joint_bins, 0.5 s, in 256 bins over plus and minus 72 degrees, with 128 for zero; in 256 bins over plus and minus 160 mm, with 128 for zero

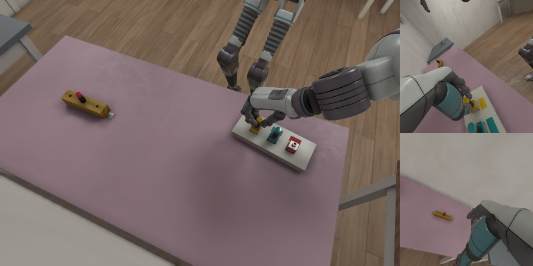R joints 104 64 -40 124 -106 102 -132, 625 -309 409, 0 0 -100, 100 0 0, 119, tips 21 -14 152, 30 130 154, 6 130 155. L joints 121 70 -106 104 121 -54 -64, 642 323 81, 1 -1 -100, -13 99 -1, 6, tips 22 -44 153, 34 -73 154, 9 -70 154. Torso joints 411. Camera 1023 396 648, -37 -29 -88, -60 80 -1

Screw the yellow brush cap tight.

129 128 128 128 128 129 128 255 128 128 128 128 128 128 128 128 128 127 119 130 117 136 104 93 0 128 128 128 128 128 128 128 128 128 126
